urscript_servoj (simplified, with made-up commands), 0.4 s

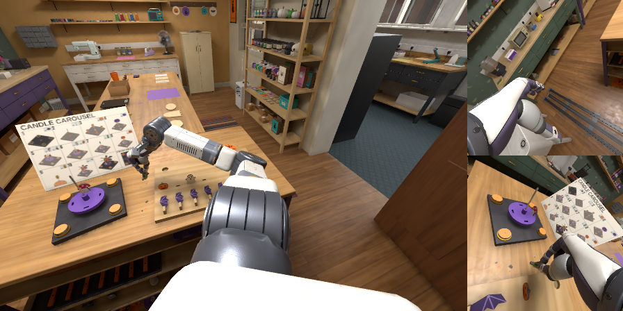R joints 0 61 17 93 61 -68 -1, 507 -566 138, 3 0 -100, 100 -8 3, 0, tips 15 39 124, 16 55 126, 6 45 63, -10 42 56, -22 41 51. L joints 58 55 -31 112 58 -96 35, 555 313 301, 0 0 -100, -100 0 0, 96, tips 15 12 123, 21 -106 124, 4 -106 125, -13 -107 122, -28 -104 102. Torso joints 765. Base. Head -81 37. Camera 64 -86 631, 13 -78 -61, -99 -16 0
right: servoj([0.0057, 1.0576, 0.3047, 1.6305, 1.0650, -1.1909, -0.0138])
right: rq_move(255)
right: set_thumb([0.015, 0.039, 0.124])
right: set_index([0.016, 0.055, 0.126])
right: set_middle([0.006, 0.045, 0.063])
right: set_ring([-0.010, 0.042, 0.056])
right: set_little([-0.022, 0.041, 0.051])
left: servoj([1.0139, 0.9667, -0.5446, 1.9486, 1.0123, -1.6837, 0.6193])
left: rq_move(0)
left: set_thumb([0.015, 0.012, 0.123])
left: set_index([0.021, -0.106, 0.124])
left: set_middle([0.004, -0.106, 0.125])
left: set_ring([-0.013, -0.107, 0.122])
left: set_little([-0.028, -0.104, 0.102])
set_torso([0.765])
set_base([0.000, 0.000, 0.0000])
set_head([-1.4080, 0.6514])

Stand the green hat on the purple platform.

right: servoj([0.5693, 0.9491, -0.1238, 1.2151, 1.2967, -1.2667, -0.6390])
right: set_thumb([0.017, 0.051, 0.120])
right: set_index([0.018, 0.043, 0.121])
right: set_little([-0.021, 0.040, 0.052])
left: servoj([1.0127, 0.9669, -0.5440, 1.9467, 1.0129, -1.6814, 0.6181])
set_base([0.000, 0.000, -0.0001])
set_head([-1.4059, 0.6516])
